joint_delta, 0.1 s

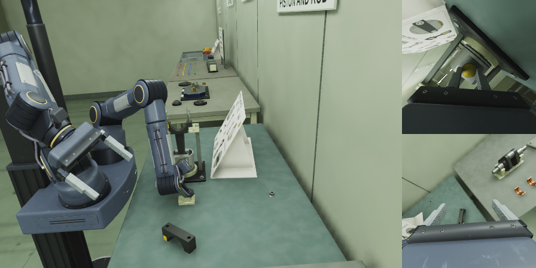R joints 57 -42 -6 136 38 42 126, 254 -399 324, 73 -18 -66, -46 -84 -29, 110. L joints -46 83 -4 92 -53 99 26, 359 96 77, 12 98 -18, -82 -1 -57, 34. Torso joints 494. Base. Camera 472 -968 631, -2 93 -37, 100 -1 -8

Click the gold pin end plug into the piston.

R501498502501500500501500 L505497493513494493502466 B500500500
